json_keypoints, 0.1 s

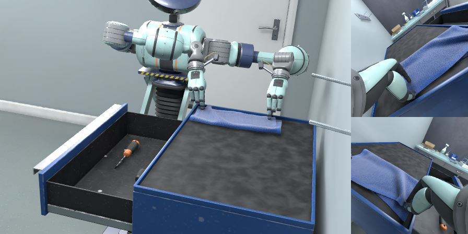R 416 245 185, -2 20 -98, 99 13 1, 0, tips 16 38 124, 16 55 125, 7 45 63, -10 43 55. L 399 500 185, 6 1 -100, -100 1 -6, 13, tips 15 -27 124, 15 -67 125, 6 -43 74, -10 -40 66. Camera 1979 574 779, -89 -25 -38, -29 96 6
{"right": {"points": [418.6, 220.1, 302.1, 406.4, 243.3, 184.5, 426.2, 245.9, 184.7], "thumb": [15.5, 38.0, 123.8], "index": [16.3, 54.8, 124.7], "middle": [6.6, 44.9, 63.0], "ring": [-10.5, 43.1, 55.4]}, "left": {"points": [391.5, 499.5, 305.2, 382.6, 500.4, 184.4, 416.0, 500.2, 186.5], "thumb": [14.8, -26.9, 124.0], "index": [14.9, -67.2, 125.1], "middle": [6.5, -43.4, 73.8], "ring": [-10.0, -40.2, 65.7]}}

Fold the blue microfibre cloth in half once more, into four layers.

{"right": {"thumb": [15.7, 44.7, 121.3], "index": [18.0, 46.8, 121.6], "ring": [-10.4, 42.5, 55.9]}, "left": {"points": [392.2, 499.0, 298.4, 383.5, 499.9, 177.6, 416.5, 499.7, 179.7], "thumb": [14.7, -27.7, 124.0], "index": [14.7, -67.5, 125.3], "middle": [6.5, -43.4, 73.7], "ring": [-10.0, -40.2, 65.8]}}
